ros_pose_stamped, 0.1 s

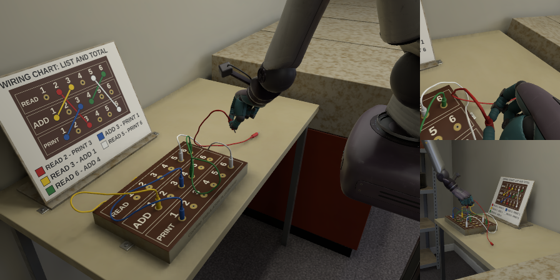R 458 -13 170, 30 17 -94, 50 -86 1, 1, tips 18 35 106, 19 58 108, 6 45 63, -10 43 56, -22 42 51. Base. Camera 94 694 612, 44 -73 -52, -85 -52 0
pose: {position: {x: 0.4578, y: -0.0132, z: 0.1697}, orientation: {x: -0.950, y: -0.257, z: -0.171, w: 0.043}}
gripper: {position: 0.0010}
thumb: {thumb_x: 0.0177, thumb_y: 0.0352, thumb_z: 0.1061}
index: {index_x: 0.0190, index_y: 0.0578, index_z: 0.1075}
middle: {middle_x: 0.0062, middle_y: 0.0446, middle_z: 0.0629}
ring: {ring_x: -0.0099, ring_y: 0.0428, ring_z: 0.0556}
little: {little_x: -0.0220, little_y: 0.0420, little_z: 0.0509}
base: {forward: 0.0000, left: 0.0000, turn_left: 0.000}

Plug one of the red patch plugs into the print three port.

pose: {position: {x: 0.4345, y: 0.0443, z: 0.1619}, orientation: {x: -0.921, y: -0.305, z: -0.230, w: 0.075}}
gripper: {position: 0.0000}
thumb: {thumb_x: 0.0187, thumb_y: 0.0428, thumb_z: 0.1026}
index: {index_x: 0.0200, index_y: 0.0493, index_z: 0.1030}
middle: {middle_x: 0.0062, middle_y: 0.0444, middle_z: 0.0627}
ring: {ring_x: -0.0100, ring_y: 0.0426, ring_z: 0.0557}
little: {little_x: -0.0217, little_y: 0.0421, little_z: 0.0510}
base: {forward: -0.0002, left: 0.0000, turn_left: 0.000}
